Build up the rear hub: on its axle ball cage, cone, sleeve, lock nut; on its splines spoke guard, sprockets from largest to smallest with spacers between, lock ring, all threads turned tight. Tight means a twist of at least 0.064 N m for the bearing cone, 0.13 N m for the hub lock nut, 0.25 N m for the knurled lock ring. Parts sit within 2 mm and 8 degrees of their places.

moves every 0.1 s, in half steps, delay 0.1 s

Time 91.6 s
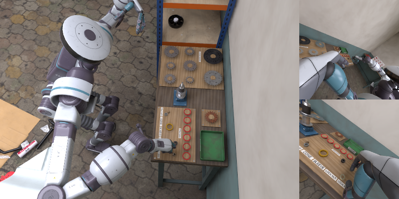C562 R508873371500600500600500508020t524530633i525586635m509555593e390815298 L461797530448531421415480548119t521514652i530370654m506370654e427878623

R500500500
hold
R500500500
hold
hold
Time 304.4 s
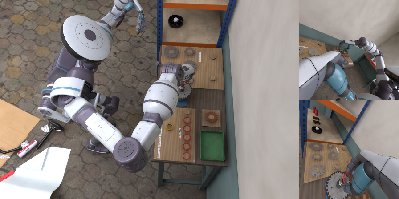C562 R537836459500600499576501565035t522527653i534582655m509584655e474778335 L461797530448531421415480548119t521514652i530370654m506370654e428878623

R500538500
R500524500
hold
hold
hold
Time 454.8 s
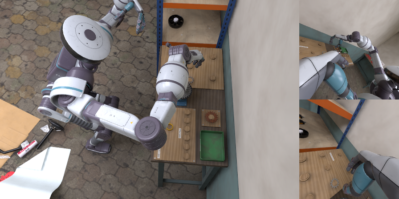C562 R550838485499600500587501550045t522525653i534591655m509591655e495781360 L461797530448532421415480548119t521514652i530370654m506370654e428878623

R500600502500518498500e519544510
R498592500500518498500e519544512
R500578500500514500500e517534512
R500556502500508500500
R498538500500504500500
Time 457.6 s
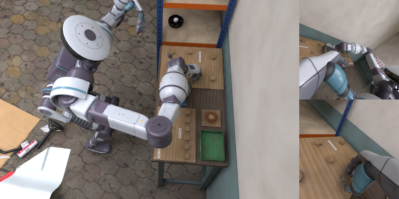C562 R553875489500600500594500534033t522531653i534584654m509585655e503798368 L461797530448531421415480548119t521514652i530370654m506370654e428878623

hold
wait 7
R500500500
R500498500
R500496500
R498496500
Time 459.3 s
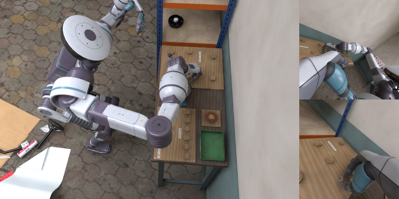C562 R553873489500600500594500534027t522534652i533581654m509583654e503797368 L461797530448531421415480548119t521514652i530370654m506370654e428878623

R495444489500498500500t500498501i500500501m500500501e487462488
R495460491t500500501i500498501m500497501
R496484496500498500500t499503501i500498501m500497501
Rt500504501i500495500m500495500
Rt500504500i500496500m500495500
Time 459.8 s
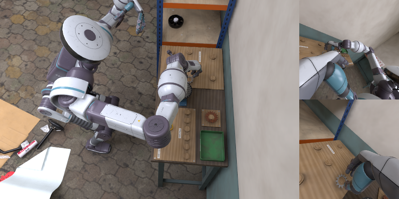C562 R552864487500600500594500535022t521536653i533578655m509579655e501791366 L461797530448531421415480548119t521514652i530370654m506370654e428878623

Rt500504500i500497500m500496500
Rt500504499i500497499m500498499
R498502500500502496500t500504499i500498499
R494512501501510488500t500497500i500505500m500506500
R492520503502516482500t500487501i500514501m500513501
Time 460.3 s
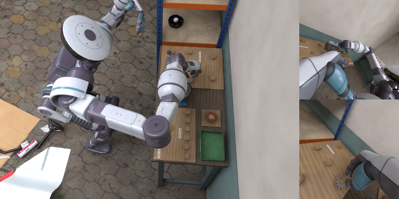C562 R552864487502600500594498533011t522542653i533573654m509575654e501792366 L461797530448531421415480548119t521514652i530370654m506370654e428878623

R489522505501518476500t500484501i500517501m500515501
R489520505501516476500t500487500m500511500
R489520505501516478500e512510520
R492516503502512484500
R494508503501506492500
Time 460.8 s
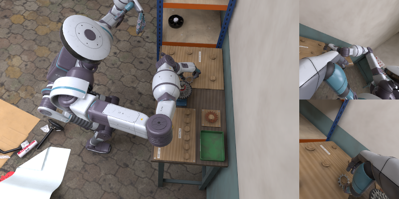C562 R550869488521598501596479519045t521525653i533590655m509591654e503795369 L461797530448531421415480548119t521514652i530370654m506370654e428878623

hold
hold
hold
hold
R506508501499500506500
R512518503499500510500
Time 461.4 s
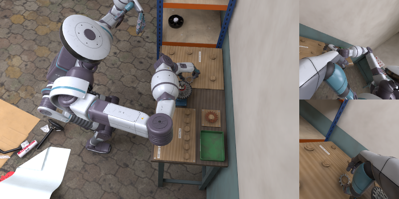C562 R550870489523597500596477517045t521525653i533591655m509591654e504796370 L461797530448531421415480548119t521514652i530370654m506370654e427878622

R510520503499500510500
R506518501
R504514498
R502512498
R500506500
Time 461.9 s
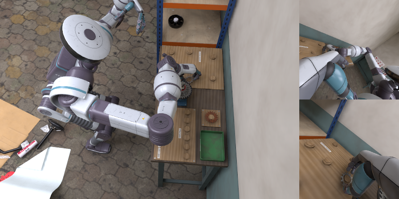C562 R552875489517598500597483517045t521525653i533591655m509591654e505799371 L461797530448531421415480548119t521514652i530370654m506370654e427878622

hold
hold
hold
hold
hold
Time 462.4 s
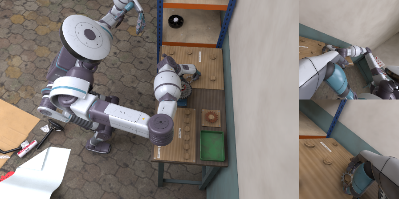C562 R552875489517598500597483517045t521525653i533591655m509591654e505799371 L461797530448531421415480548119t521514652i530370654m506370654e427878622

R498500500500500496500t500504500i500495499m500497500
R496500500501500492500t500507500i500491499m500493500
R496500500503500490500t500510500i500489500m500490500e500502500
R496502500503500490500t500499500i500501500m500489500
Rt500502500i500501500m500499499
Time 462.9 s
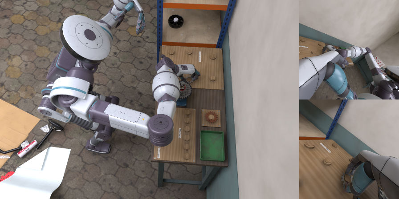C562 R551875489523597501596477517034t521530653i533582655m509586655e505800371 L461797530448532421415480548119t521514652i530370654m506370654e427878623

R500504500t501505499i500500499m499497498
Rt501508498
Rt500504499i500499499m500500499
Rt500504500i500498500m500498500
Rt500505499i500498500m500497499
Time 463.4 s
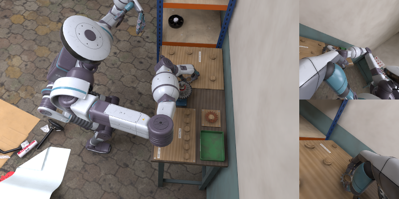C562 R551875489524597502596476517031t522532653i533583654m509584654e505800371 L461797530448531421415480548119t521514652i530370654m506370654e428878623

Rt500506499i500497500
Rt500503499i500499500
Rt500504499
Rt500505499i500499500m500497499
Rt500506499m500496499
Rt500507499
Rt501508499i500498500m500495499
Rt501509498
hold
R500500500t501511497i499497499m500494498
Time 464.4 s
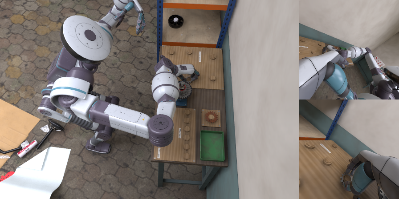C562 R551875489524597502596476517029t522533653i534580654m509584654e505800371 L461797530448531421415480548119t521514652i530370654m506370654e428878623

R500498500
R500496500t501513497i499496499m500493498
hold
R498494500t501514496i499495498m499492497
R498494500t501515496i499494498
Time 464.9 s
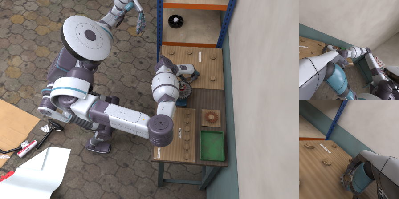C562 R551874489524597501596476517029t522533653i533581654m509584655e505800371 L461797530448531421415480548119t521514652i530370654m506370654e428878623

hold
Rt502517496i499493498m500491497
hold
hold
hold
R500498500
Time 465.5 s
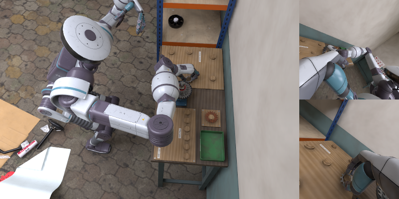C562 R551874489524597502596476517028t521533653i533581654m509584654e505799370 L461797530448531421415480548119t521514652i530370654m506370654e428878623

hold
R500496500
hold
R500496500
R500494500
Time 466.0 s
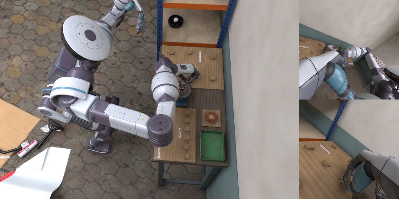C562 R551873489524597501596476517028t521534653i533580654m509584654e505799370 L461797530448531421415480548119t521514652i530370654m506370654e428878623

R500492500
R500488500
R500474500e496478500
R498458498e493468495
R495440489500496502500e484462480
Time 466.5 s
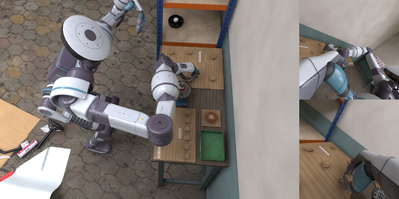C562 R551869489524597501596476517028t521534653i533580654m509584654e504797370 L461797530448531421415480548119t521514652i530370654m506370654e428878623

R491430477501492506500e473458459 Le502500500
R488418462503486512500e457450439
R485410454502482516500e448452427
R482410450502478518500e443460423
R482410450504478519500e440460429
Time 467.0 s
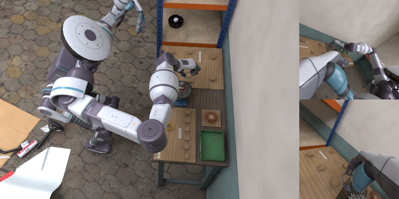C562 R547846479514599505594485530028t521534653i533580654m509584654e493783355 L461797530448531421415480548119t521514652i530370654m506370654e428878623

R482416444504480519500
R479426439502480518500
R477448437502482518500
R479468441502484514500
R484490452501490510500e465510458
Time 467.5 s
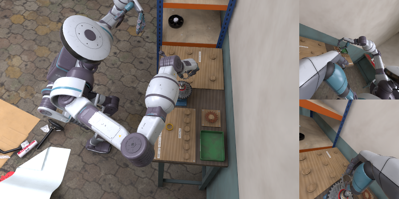C562 R540830464498600508589498545028t521533653i533580654m509584654e478780338 L461797530448531421415480548119t521514652i530370654m506370654e428878623

R486508464e473508469
R492528479e486514480
R495542487500500502500e495522487
R498542496e503522494
R500532498e501514494
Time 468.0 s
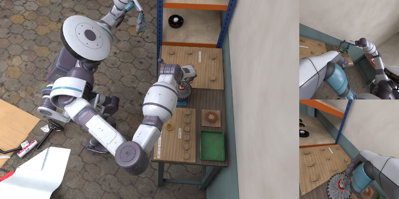C562 R538836459495600508588500547028t521533653i533580654m509584654e475783333 L461797530448531421415480548119t521514652i530370654m506370654e428878623

R500516500
hold
hold
hold
hold
R500512500
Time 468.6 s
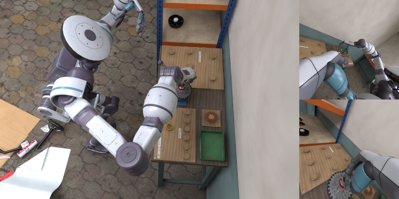C562 R538838459495600508588500547028t521533653i533580654m509584654e475785333 L461797530448531421415480548119t521514652i530370654m506370654e428878623

R500524500500502500500
R500528500
R502524500
R500518500
R500512500
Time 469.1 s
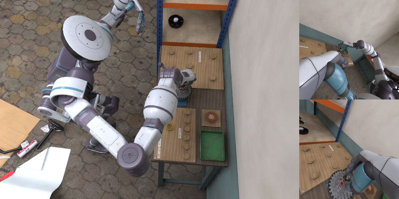C562 R538844459495600508589500546028t521533653i533580654m509584654e476788333 L461797530448531421415480548119t521514652i530370654m506370654e428878623

hold
R500502500
hold
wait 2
R500506500
R502512500
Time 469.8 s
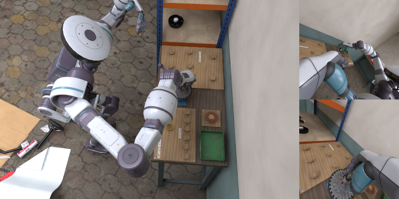C562 R538845459495600508589500546028t521533653i533580654m509584654e476789333 L461797530448531421415480548119t521514652i530370654m506370654e428878623

R502510498
R502504498500498500500
R502502500500496500500
R502502502500494500500
R500502502500498500500e500494502
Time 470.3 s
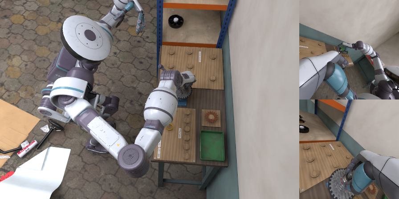C562 R538847459495600508588500548028t522533653i533580654m509584654e476790333 L461797530448531421415480548119t521514652i530370654m506370654e428878623

R500502502500504500500
R500502500500508498500
R498504500500508500500
R500502498500502500500
R502502498500496500500
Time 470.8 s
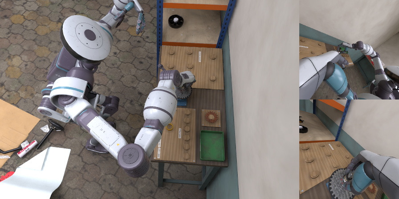C562 R538847459495600509589500545028t521533653i533580654m509584654e476789333 L461797530448531421415480548119t521514652i530370654m506370654e428878623

R502502498500492500500
R504502498500492500500
R504502500500498500500
R504502500500504500500
R502502500
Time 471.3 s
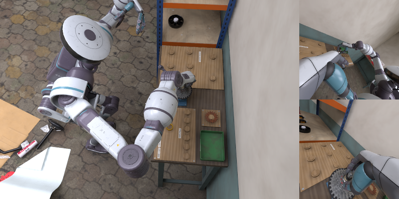C562 R538847458495600508587500548028t522533653i533580654m509583654e476790332 L461797530448531421415480548119t521514652i530370654m506370654e428878623

R500504500500502500500
R500504502500502500500
hold
hold
hold
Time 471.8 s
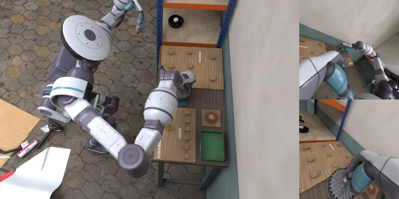C562 R538847459495600509589500546028t521533653i533580654m509583654e476790333 L461797530448531421415480548119t521514652i530370654m506370654e428878623

hold
R502504500
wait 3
Rt501510497i500500499m499498498
Rt500495500i500511501m500508500
Rt500485500i500516501m500515500
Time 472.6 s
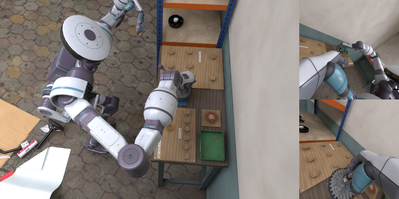C562 R538847459495600508589500546029t522533653i533581653m509584654e476790333 L461797530448531421415480548119t521514652i530370654m506370654e428878623

Rt500483501i501519501m500516501
Rt500483500i501511500m500509500
Rm500503500
Rt500498500
Rt500502500
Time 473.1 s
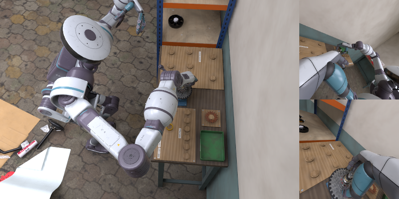C562 R538848459495600508589500546065t522514653i534600655m509599654e476790333 L461797530448531421415480548119t521514652i530370654m506370654e428878623

Ri500499500
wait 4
R500498500
hold
hold
R500498500
R500494500
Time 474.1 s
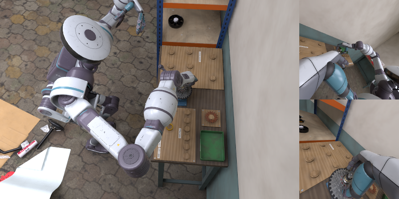C562 R538847459495600508589500546062t522516653i534599655m509599654e476790333 L461797530448531421415480548119t521514652i530370654m506370654e428878623

R500484500
R498476500
R498462500e494478501
R500452500e494472503
R500452502e496476504
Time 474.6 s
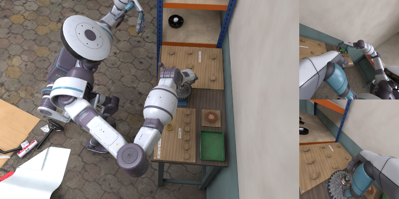C562 R538841458495600509589500546062t522516653i534599655m509599654e476787333 L461797530448531421415480548119t521514652i530370654m506370654e428878623

R500464502e496482502
R500480500
hold
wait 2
Ri499502500m500499500
Rt500493502i497509502m499488496
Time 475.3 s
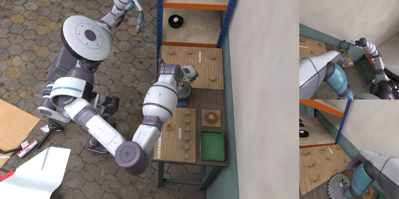C562 R538834459495600508589500546062t522516653i534599655m509599654e475783333 L461797530448531421415480548119t521514652i530370654m506370654e428878623

Rt500483501i494520501m498465475
Rt500475500i493525499m499458451
Rt500479498i493516498m500472452
Rt500486497i493511497m501488468
Rm501499486
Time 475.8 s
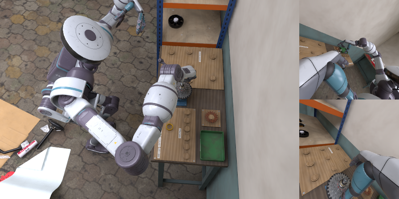C562 R538834459495600508589500546078t521492654i526624655m507557610e475783333 L461797530448531421415480548119t521514652i530370654m506370654e428878623

Rm501498492
Rm500500495
R500494498t500508502i500497501
R499484494t500512502i500494502m500500499
R496482485t500514501i500491501
